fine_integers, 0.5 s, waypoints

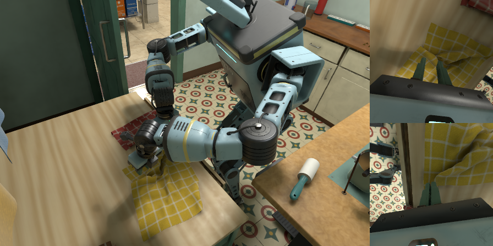R 451 102 224, -5 8 -100, 86 50 0, 2. L 593 252 258, 11 -19 -98, -88 -47 0, 28. Base. Camera 670 791 974, -29 -68 -68, -93 36 4
45072,10205,22437,-15258,-26510,-683,218,59263,25179,25777,25896,-15499,2907,2791,0,0,0

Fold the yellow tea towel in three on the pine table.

45075,10196,22412,-15274,-26489,-687,376,60787,19010,23038,24396,-17634,2788,2791,3,-2,-2
